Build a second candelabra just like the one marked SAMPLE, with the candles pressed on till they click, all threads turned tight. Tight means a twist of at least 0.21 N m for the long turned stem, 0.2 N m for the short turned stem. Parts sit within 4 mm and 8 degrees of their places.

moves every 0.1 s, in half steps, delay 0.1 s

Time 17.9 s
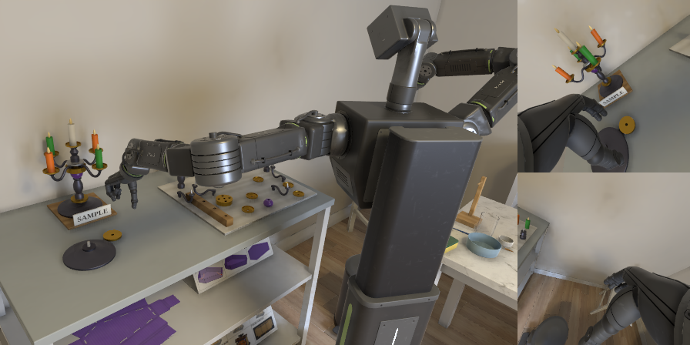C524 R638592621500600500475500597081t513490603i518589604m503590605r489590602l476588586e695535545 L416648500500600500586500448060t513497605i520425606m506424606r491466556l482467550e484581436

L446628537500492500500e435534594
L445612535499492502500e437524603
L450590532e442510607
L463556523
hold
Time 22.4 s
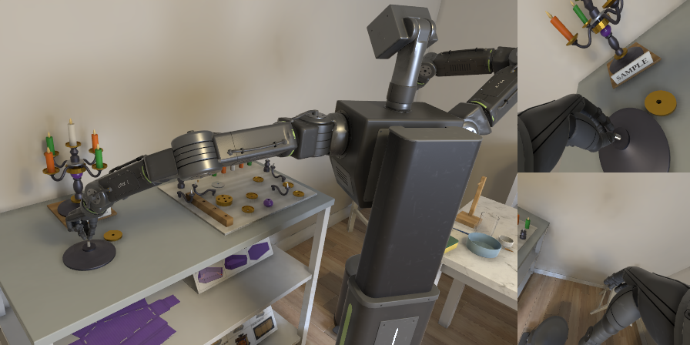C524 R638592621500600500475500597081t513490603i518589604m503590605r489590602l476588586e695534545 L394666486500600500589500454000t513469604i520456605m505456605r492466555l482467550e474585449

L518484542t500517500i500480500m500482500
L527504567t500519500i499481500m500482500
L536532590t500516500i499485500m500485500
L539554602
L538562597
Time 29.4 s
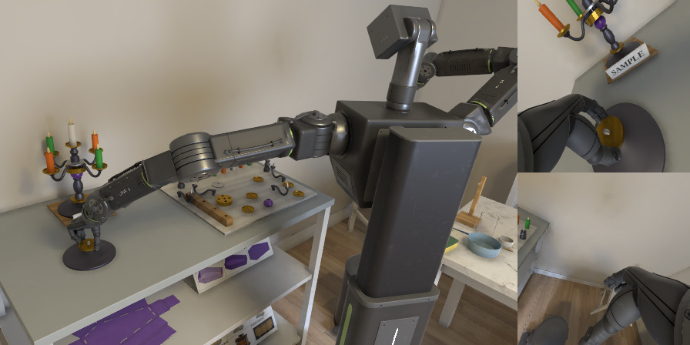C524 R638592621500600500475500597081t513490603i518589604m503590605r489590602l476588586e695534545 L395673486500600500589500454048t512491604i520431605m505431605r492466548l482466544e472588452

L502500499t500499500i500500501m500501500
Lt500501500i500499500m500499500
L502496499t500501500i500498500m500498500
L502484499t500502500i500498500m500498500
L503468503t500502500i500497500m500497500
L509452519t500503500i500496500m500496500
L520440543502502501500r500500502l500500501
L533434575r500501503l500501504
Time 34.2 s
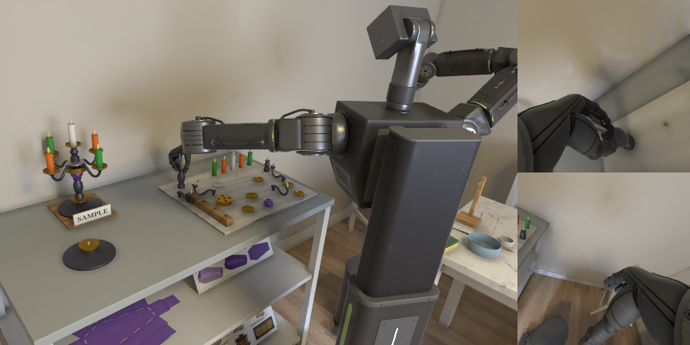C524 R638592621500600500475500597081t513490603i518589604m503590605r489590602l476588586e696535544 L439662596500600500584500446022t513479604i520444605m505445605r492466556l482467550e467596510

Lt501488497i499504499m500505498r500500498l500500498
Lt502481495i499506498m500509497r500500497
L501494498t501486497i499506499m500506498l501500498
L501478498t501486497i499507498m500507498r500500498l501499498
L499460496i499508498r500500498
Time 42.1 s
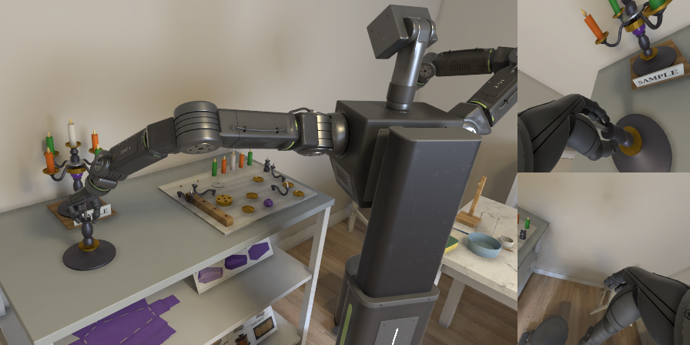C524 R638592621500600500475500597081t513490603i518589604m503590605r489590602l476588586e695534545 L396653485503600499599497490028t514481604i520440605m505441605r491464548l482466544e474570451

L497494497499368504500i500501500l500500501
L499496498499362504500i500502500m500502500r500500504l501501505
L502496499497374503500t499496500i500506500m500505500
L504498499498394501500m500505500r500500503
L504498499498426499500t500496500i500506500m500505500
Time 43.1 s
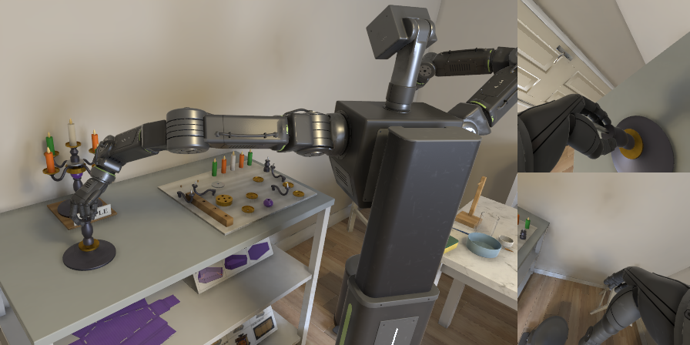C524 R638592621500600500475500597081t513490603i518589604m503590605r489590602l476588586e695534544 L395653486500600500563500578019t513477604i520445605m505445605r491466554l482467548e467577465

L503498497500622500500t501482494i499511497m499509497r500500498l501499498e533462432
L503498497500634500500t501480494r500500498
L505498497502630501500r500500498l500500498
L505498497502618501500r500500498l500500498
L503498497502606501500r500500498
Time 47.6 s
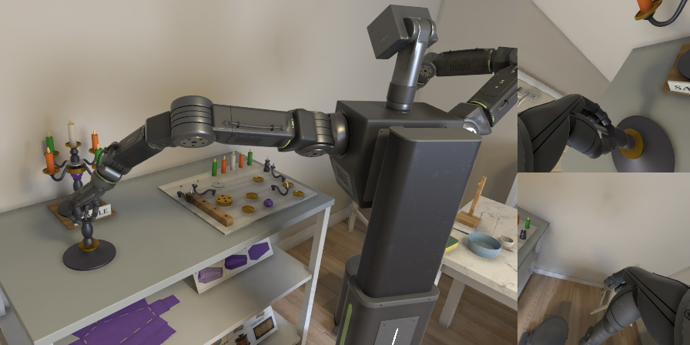C524 R638592621500600500475500597081t513490603i518589604m503590605r489590602l476588586e695534544 L395653486501600500596499528019t513477604i520446605m505446605r492466551l483467547e470570458

L505498497502602501500t500479493i498511496m500509497r500500498
L501496496501594502500
L499496496501590502500t500481494i498513496m500511496r499499498l500499498
L501496496501590502500
L501498498502596501500
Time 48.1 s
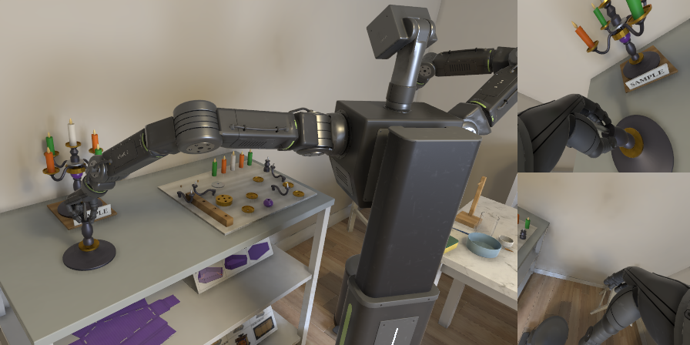C524 R638592621500600500475500597081t513490603i518589604m503590605r489590602l476588586e695534545 L395653485501600499595498467018t513476604i520445605m505446605r492466549l482467544e474570451

L502500499502612499500
L504500501504620499500t499488497i498508498m500506498
L504500501504612501500t499498500i500502500m500501500
L504498501506580502500t500501500i500499500m500499500
L504498501504528501500t500502500m500499500
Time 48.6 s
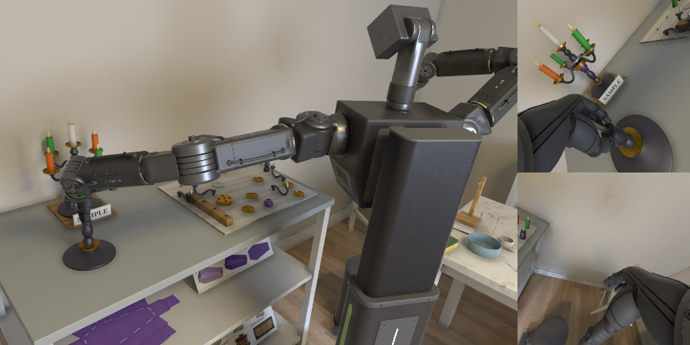C524 R638592621500600500475500597081t513490603i518589604m503590605r489590602l476588586e695534544 L395653485501600499546498411020t514477605i521444606m505445606r491465548l482466543e473589451

L502496499502472501500t500502500i500498500m500499500
L503496497498422499500t500503500i500498500m500498500
L503492497499394502500t500504500i500496500m500496500
L502490499501388504500t500503499
L501490502503394505500i500499499
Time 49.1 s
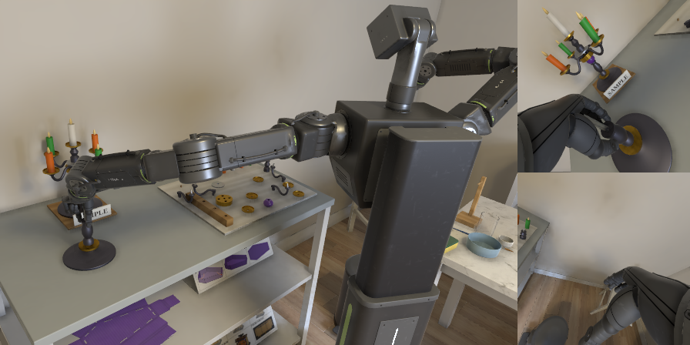C524 R638592621500600500475500597081t513490603i518589604m503590605r489590602l476588586e695534544 L395654484502600498570497429028t514481605i521440606m505441606r491465548l482466543e475586448

L503494505503404503500
L507500506504410501500i499500500r500500502l500500501
L507504506504412501500t499499501i499500500r500501503l500501503
L507504504504408501500i499501500
L502500501501394502500r500501505l500501505
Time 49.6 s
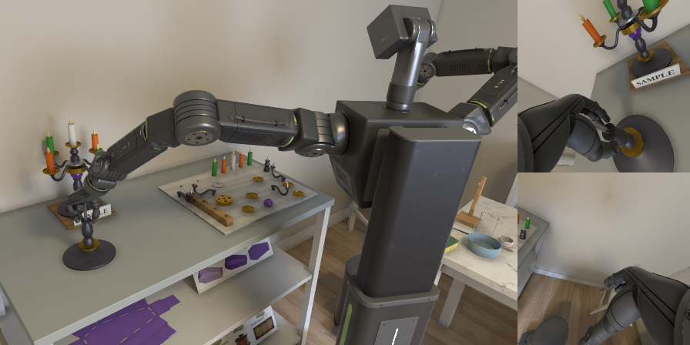C524 R638592621500600500475500597081t513490603i518589604m503590605r489590602l476588586e695534545 L395653485502600499599498485030t514482604i520439605m505440606r491466550l482467545e473566454

L499496498501378504500r500500504
L499496498499366504500
L499496496499364504500t499496500i500504500m501504500r500500502l501500502
L503498497498382501500t499494500i500505500m501506500
L505498497498406499500t500494500i500505500m500506500r500500501
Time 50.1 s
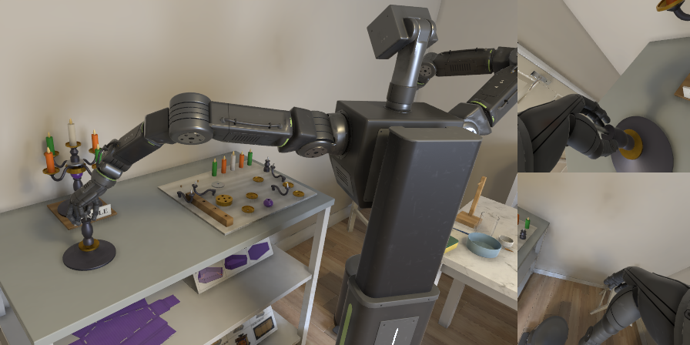C524 R638592621500600500475500597081t513490603i518589604m503590605r489590602l476588586e695534545 L394653486500600501579499561025t513480605i520442605m505442606r492466555l482467550e469569462

L505498497498440499500t500499500i500505500m500506500
L505498497500472500500t501497499i500502500m500502499
L505498497500510500500t502489497i499504499m500505498r500500499l500500499
L503498497500544500500t503480494i498507497m499508496r500500497l500500498
L503498497500582500500t503476492i498510496m499511495e521460454
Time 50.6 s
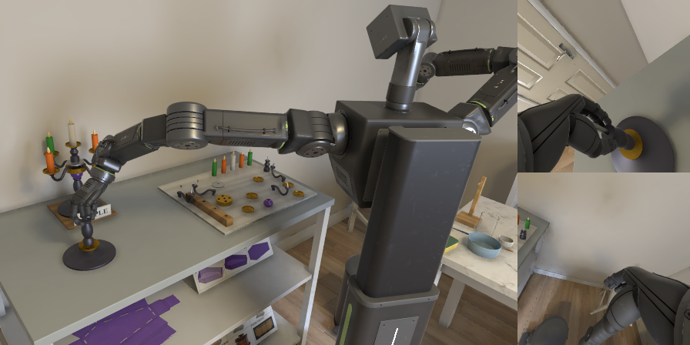C524 R638592621500600500475500597081t513490603i518589604m503590605r489590602l476588586e695534544 L395653486500600500559500581020t512478605i520445606m506445606r492466555l482467550e466575468

L503498497500610500500l501500498
L503498497500628500500r500500498l501500498
L503498497500632500500t501477492r500500498
L503498497501622498500r500500498l500500498
L502498499500606500500
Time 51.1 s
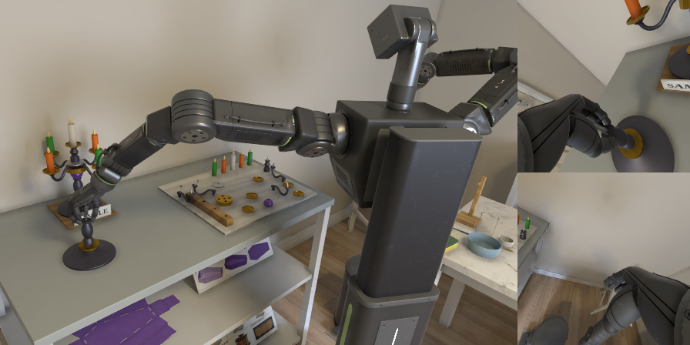C524 R638592621500600500475500597081t513490603i518589604m503590605r489590602l476588586e695534544 L395653486501600500598499520018t513477605i520445605m505446605r492467551l483467547e470567459

L501496496502592501500t500479493i499511497r500500498l500500498
L499496496501588502500
L499496496501588502500
L501496498501590502500t499479493r500499498l500499499
L502498499502600501500
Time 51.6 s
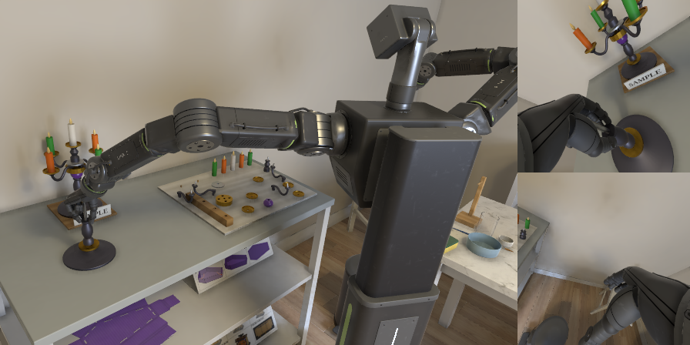C524 R638592621500600500475500597081t513490603i518589604m503590605r489590602l476588586e695534545 L395653485501600499591498459018t514476605i521445605m505446605r492467549l482467545e474569452

L502500499502616499500t498480493
L502500501504618499500t499490497i499505498m500505498r500500501
L504500501506606502500t500501500i500501500m500501500r500501501l500501501
L504498501506578502500t500502500i500499500m500499500
L502496501503546503500t500502500i500499500m500499500
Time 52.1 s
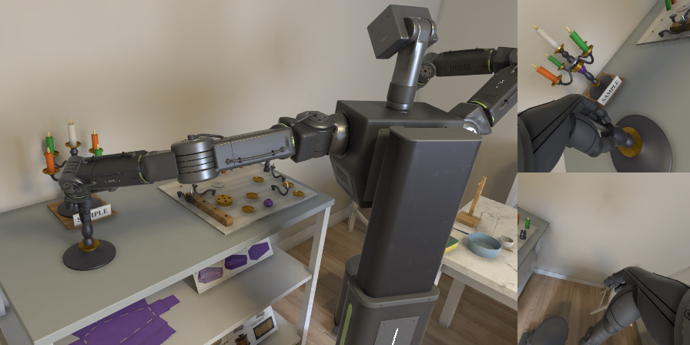C524 R638592621500600500475500597081t513490603i518589604m503590605r489590602l476588586e695534545 L395654485501600499543498410020t514477605i521443605m505444605r492466549l482467544e473589452

Lt500502500i500498500m500498500
Lt500503500i500497500m500497500
Lt500504500i500497500
Li500499500r500500501l500500501
Lt499501500i499500500r500500502l500500502
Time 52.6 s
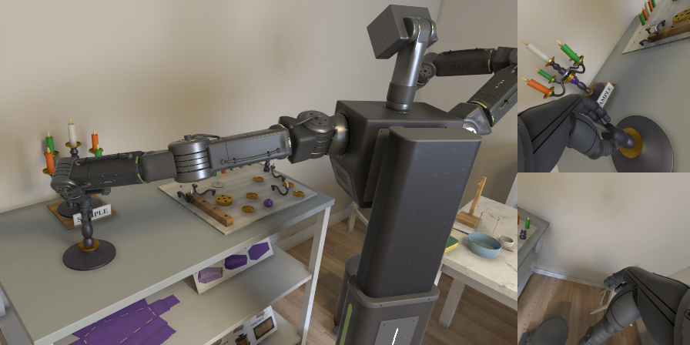C524 R638592621500600500475500597081t513490603i518589604m503590605r489590602l476588586e695534545 L395653485500600500530500405028t514481605i521440605m505441606r492467549l482467545e470591458

Lr500499504l501500503
L502498499500496500500r500500504l501501502
L502498499500478500500r500500502l501500501
L503498497500452500500r500500502l500500501
L501498496500418500500l500500501
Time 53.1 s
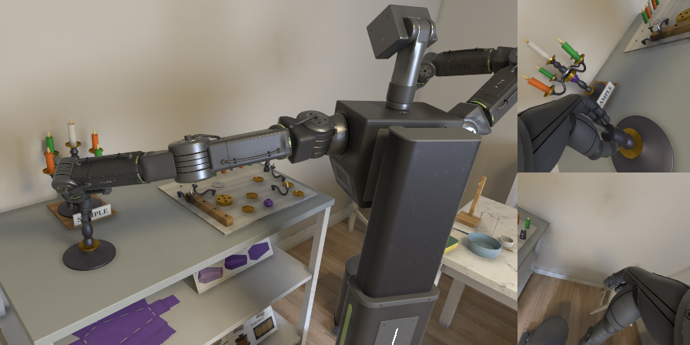C524 R638592621500600500475500597081t513490603i518589604m503590605r489590602l476588586e695534545 L395654486500600499535499406029t513481605i520440605m505440606r492467553l482468548e470591457

L501494496500392500500
L502492499501388502500r500500501l500500501
L503490503503396505500
L505494505503406505500e489392532
L505498505503412503500l500499501
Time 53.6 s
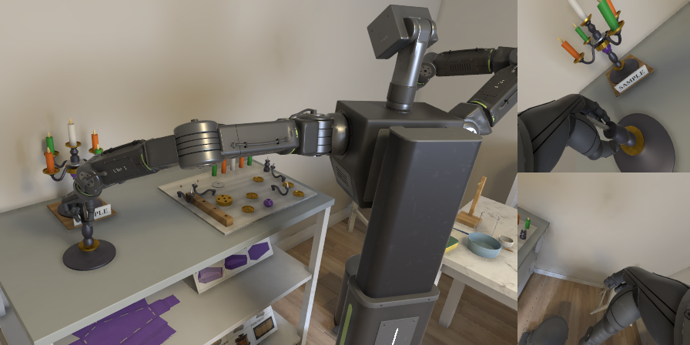C524 R638592621500600500475500597081t513490603i518589604m503590605r489590602l476588586e695534545 L394653484501600498585498448029t513481605i520440606m505440606r492467555l482468549e475578447

L505502505504414501500
L505502503504414501500e480452557
L502500501502400501500
L501498498501384502500
L499496498501370504500
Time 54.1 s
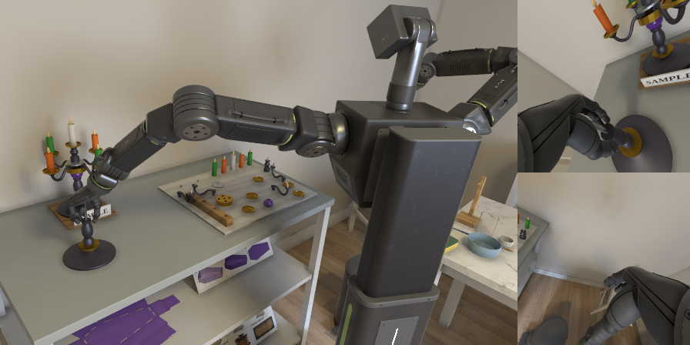C524 R638592621500600500475500597081t513490603i518589604m503590605r489590602l476588586e695534545 L395653486502600500600498506029t513481605i520440606m505440606r492467555l482467550e472564458

L499496496499362504500t499498500i500502500m500502500
L501498496499374502500t499494500i500506500m500506500
L505498497498394499500
L507498498498426499500t500499500i500506500m500506500
Li500506500m500501500
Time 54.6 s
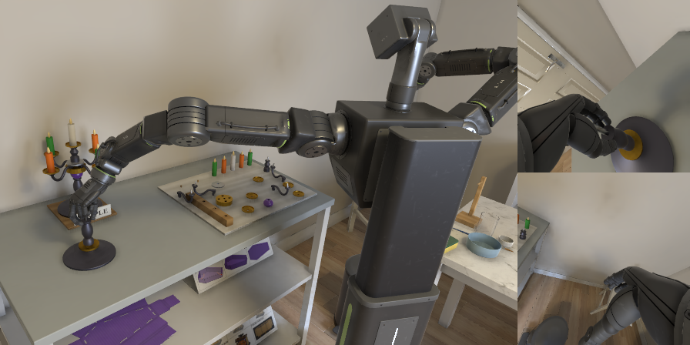C524 R638592621500600500475500597081t513490603i518589604m503590605r489590602l476588586e695534545 L394653486500600501565500576022t511479605i520445606m505445606r492467555l482467550e467572466

L505500497500496500500t502493498i499503499m500504498
L503498497500530500500t502484496i499506498m500507497r500499498l500500498
L502498499500568500500t503477493i498509496m500511495r500500497
L502498499500600500500i498510497l501500498
L502498499500622500500t501483495i498508497m500507497r500500498l501499498
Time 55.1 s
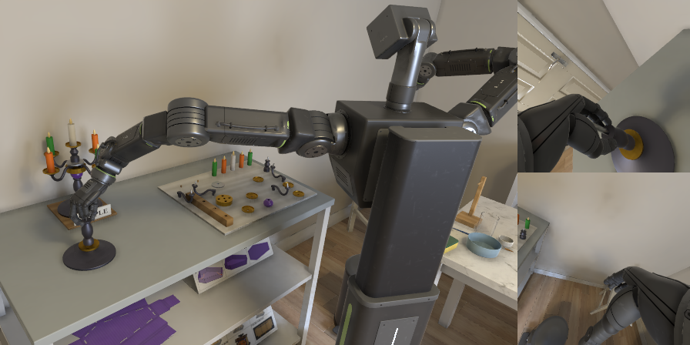C524 R638592621500600500475500597081t513490603i518589604m503590605r489590602l476588586e695534544 L394653486500600500571500570019t512478605i520447605m505446605r492466553l482467548e467573466

L502498499500634500500t501481494m500508497r500500498
L505498497501626498500t502479493i499510497m500509496r500500498l500500498e522464465
L505498497502610499500t502478493m500510496r500500498l500500498
L503496497502596501500r500500498e514508462
L501496496501588502500t501480493i498512496r500500498l500500498
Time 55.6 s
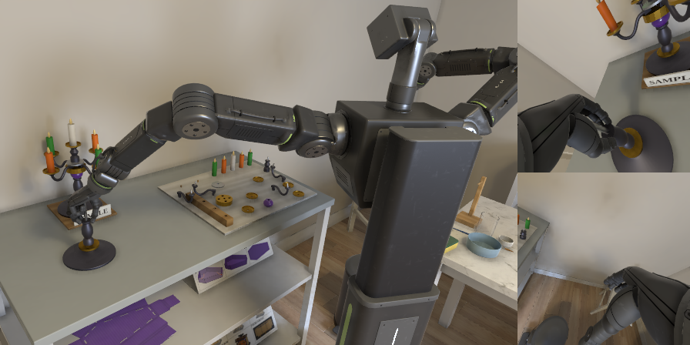C524 R638592621500600500475500597081t513490603i518589604m503590605r489590602l476588586e695534545 L395653485502600500600498496018t513476604i521446606m506445605r492466550l482466546e471564459

L499496496501586502500t500480493m499512495r499499498
L501498498501588502500
L502498499502594501500
L502500499502610499500m499510496r500499499l500499499
L504500501502620499500t499486496i498508498m500507498
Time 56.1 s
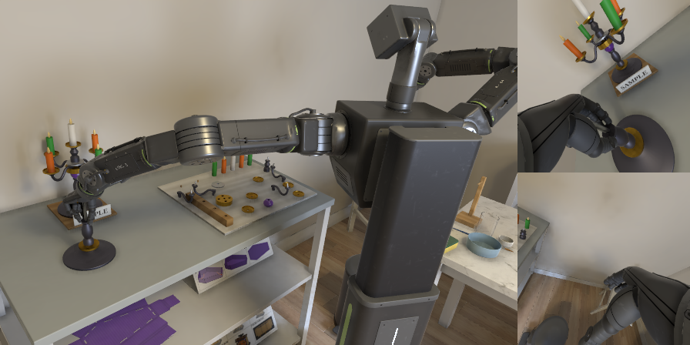C524 R638592621500600500475500597081t513490603i518589604m503590605r489590602l476588586e695534544 L395653485501600498585499447018t514477605i521446606m505446605r491466548l482466544e475576448

L504500501504612499500t500497499i499502499m500502499r500500501l501500500
L504498501504584501500t500501500i500499500m501500500r500501501l500501501
L502498501504532501500t500502500m500499500
L502496499502478501500t500503500i500499500m500499500
L503496497500426500500t500503500i500498500m500498500
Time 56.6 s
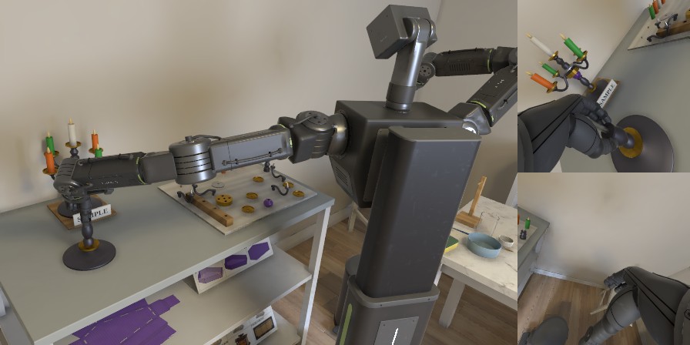C524 R637592621500600500475500597081t513490603i518589604m503590605r489590602l476588586e695534545 L394654485500600500538499408022t514478605i521444606m505444606r492466548l482466544e471590455

L503492497500396500500t500504500i500496500m500496500
L502490499499390502500t500502500
L504490501501398504500
L503494505503408503500e489394534
L504498507503412503500r500500501l501500501
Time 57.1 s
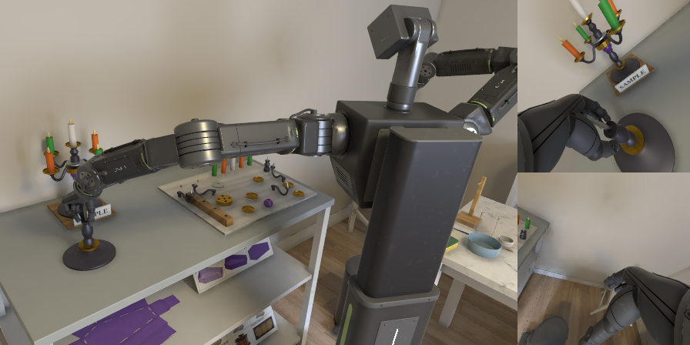C524 R638592621500600500475500597081t513490603i518589604m503590605r489590602l476588586e695534545 L394653484501600498586498449029t514482604i521439606m505440606r492466548l482466544e475578448

L505502505504414501500t499500500i499500500r500500503l501501503
L505504503504412501500i499501500r500501503
L504502501501400502500t499499500r500501503l500500503
L501498498501382502500r500500502l500500502
L499496498499368504500r500500502l500500502
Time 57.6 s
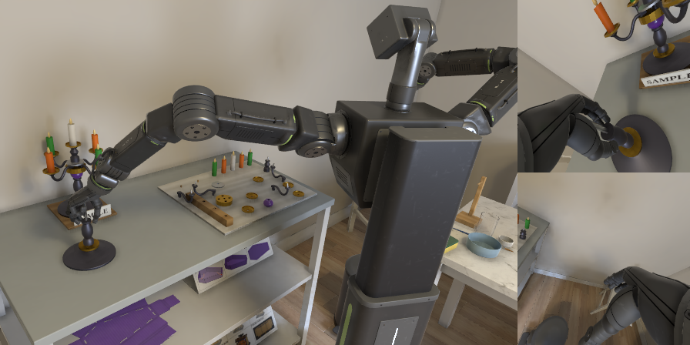C524 R638592621500600500475500597081t513490603i518589604m503590605r489590602l476588586e695534545 L395654486502600500600498499029t513482604i520440606m505440606r492467552l482467547e472565458

L499496496499362504500t499499500i500503500m500503500r500499503l500500502
L503496497499376502500t500495500i500506500m500506500
L505498497499396502500t500495500i500507500
L505498497498430499500t500495500i500507500m500506500
Lt500501500m500501500
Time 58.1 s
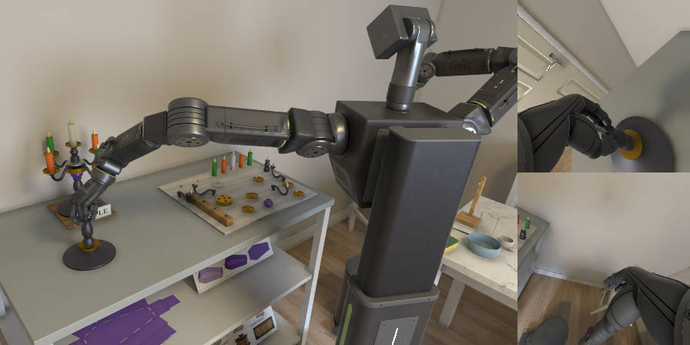C524 R638592621500600500475500597081t513490603i518589604m503590605r489590602l476588586e695534545 L394653486500600501564500577022t512479605i520446606m505444606r492466555l482467550e467573466

L505498497500500500500t501492498i499504498m500505497
L505498497500532500500t502484495i498507497m499508496r500500498l501500498
L505498497500570500500t503477492i497510496m499511495
L503498497500602500500t503478493i498511496r500500497
L503498497500624500500t502479493i498512496l501500498
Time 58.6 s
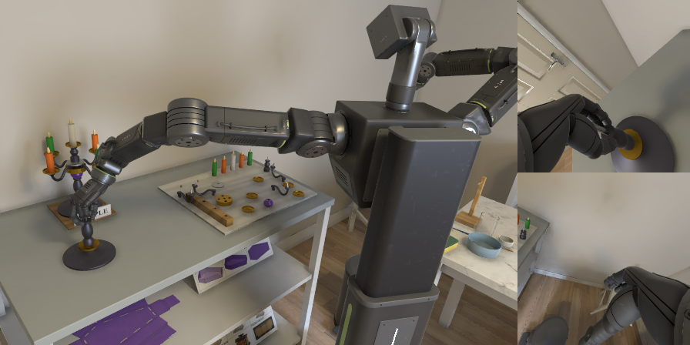C524 R638592621500600500475500597081t513490603i518589604m503590605r489590602l476588586e695534544 L395653486500600500572500570019t513477604i520447605m505446605r492466554l482467548e467573466

L502498499500636500500r500500498
L504498499501626498500t500479493r500500498l500500498e522466465
L504498499501610498500
L503498497502594501500r500500498l500500498
L501496496501586502500
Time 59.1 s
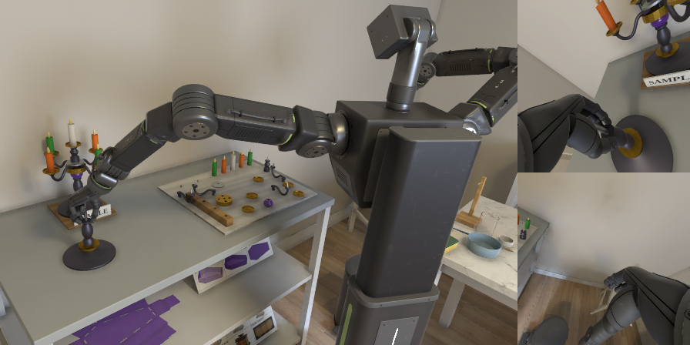C524 R638592621500600500475500597081t513490603i518589604m503590605r489590602l476588586e695534545 L395654486502600500600498496018t514477604i520446606m504446605r492466551l482467546e471564459

L500496494501584504500t499481494r500500498l500500498
L501496496501586502500
L501498496502592501500
L503500497502608499500t498480493r500499499l500499499
L502500499502618501500t498486496i499509498m500507498
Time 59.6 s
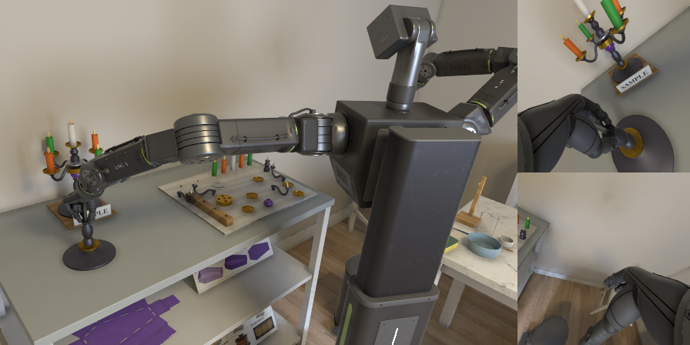C524 R638592621500600500475500597081t513490603i518589604m503590605r489590602l476588586e695534544 L395653485501600498582498442018t514477604i520446606m504447605r492466549l482467544e475576448

L504500499504612501500t499496499i499503499m500502499r499500500l500500501
L504498501506594502500t500501500i499500500m500500499r500501501l500501501
L502496501504562501500t500502500i499499500m500499500
Lt500503500i500499500m500499500
L502494499t500503500i500499499m500498500
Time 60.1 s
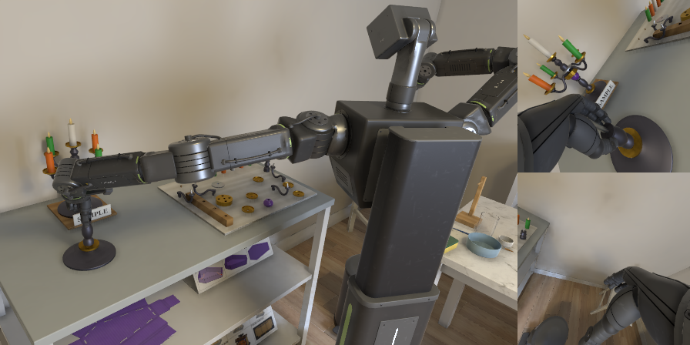C524 R638592621500600500475500597081t513490603i518589604m503590605r489590602l476588586e695534545 L395654485501600500533499405022t515478604i520443606m504444605r492467549l482467544e471591457

Lt500504500i500497499m500497500
Lt500502500
hold
L502498499500494500500t499500500i500499500r500500503l500500501
L502500499500476500500m501499500l501501502
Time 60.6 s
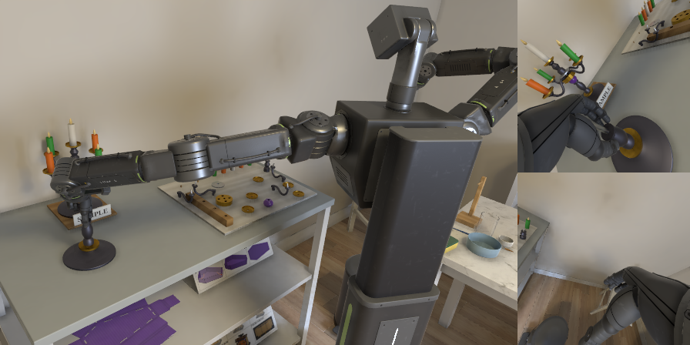C524 R638592621500600500475500597081t513490603i518589604m503590605r489590602l476588586e695534545 L395653485501600499529499404028t514482604i520440605m504441605r492467549l482467544e470591459

L503500497500452500500r500501503l501500504
L503498497499418502500t499499500r500500502
L501494496499394502500r500500502l500500502
L502490499501388504500l500500502
L503490503503394505500r500500501
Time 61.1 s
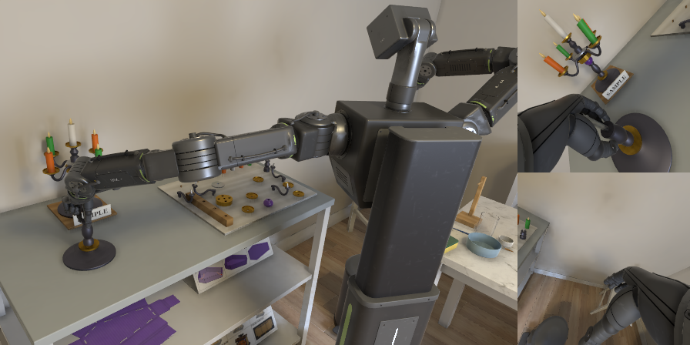C524 R638592621500600500475500597081t513490603i518589604m503590605r489590602l476588586e695534545 L394654485502600498567497426028t513481604i520440605m505440605r492467553l482467548e474586449

L503494505503404503500i500501500r500500501e488390538
L505498505504410501500
L505502505504414501500r499499501
L505502503504414501500
L504502501501404502500
